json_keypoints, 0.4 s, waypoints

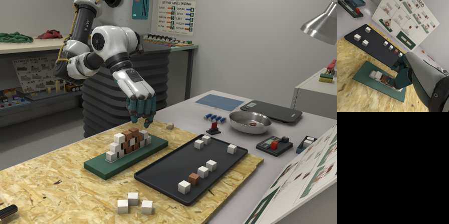R 526 -357 112, 0 0 -100, 99 14 0, 14, tips 16 26 124, 16 67 126, 7 44 69, -10 41 61, -22 40 55. Base. Camera 1059 -804 399, -65 67 -35, 70 71 6
{"arm": {"points": [526.1, -357.2, 232.4, 509.0, -359.8, 112.4, 543.1, -355.0, 112.4], "thumb": [15.6, 26.4, 124.1], "index": [15.6, 67.2, 125.5], "middle": [6.6, 44.3, 68.7], "ring": [-9.9, 41.0, 61.3], "little": [-21.6, 39.9, 55.4]}, "base": [0.0, 0.0, 0.000]}

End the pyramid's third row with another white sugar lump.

{"arm": {"points": [596.9, -217.3, 200.8, 580.9, -219.6, 80.8, 614.0, -215.2, 80.9], "thumb": [14.6, 26.4, 124.1], "index": [14.9, 67.2, 125.5], "middle": [6.2, 44.1, 72.2], "ring": [-9.9, 40.8, 65.7], "little": [-21.4, 39.6, 58.6]}, "base": [0.0, -0.1, 0.000]}
